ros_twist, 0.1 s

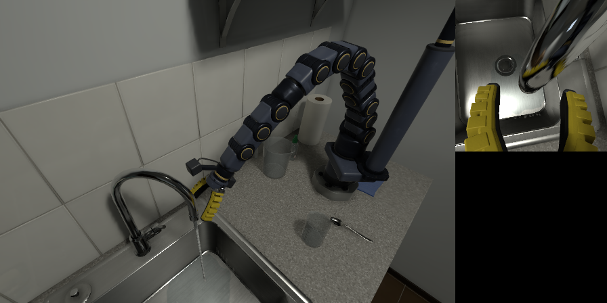R 486 304 244, 54 32 -78, 52 -86 0, 55. Camera 403 641 683, 4 -78 -63, -100 -5 0

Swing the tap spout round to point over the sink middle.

twist: {linear: {x: 0.049, y: 0.032, z: 0.045}, angular: {x: 0.04, y: -0.13, z: 0.05}}
gripper: {position: 0.054}
